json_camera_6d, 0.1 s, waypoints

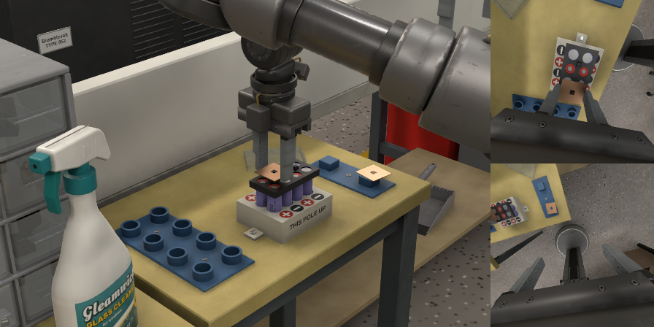R 348 -227 1234, 2 89 46, 74 -32 59, 110. L 45 5 1240, 2 89 46, 71 31 -64, 43. Camera 681, -2 -89 -46
{"right": {"position": [0.348, -0.227, 1.234], "rotation": [-0.673, -0.329, 0.662, 0.739, -0.321, 0.592], "gripper": 0.110}, "left": {"position": [0.045, 0.005, 1.240], "rotation": [0.707, -0.334, 0.624, 0.707, 0.310, -0.635], "gripper": 0.043}}

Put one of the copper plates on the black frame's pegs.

{"right": {"position": [0.348, -0.227, 1.234], "rotation": [-0.673, -0.329, 0.662, 0.739, -0.321, 0.592], "gripper": 0.110}, "left": {"position": [0.045, 0.007, 1.241], "rotation": [0.708, -0.333, 0.623, 0.706, 0.310, -0.637], "gripper": 0.038}}
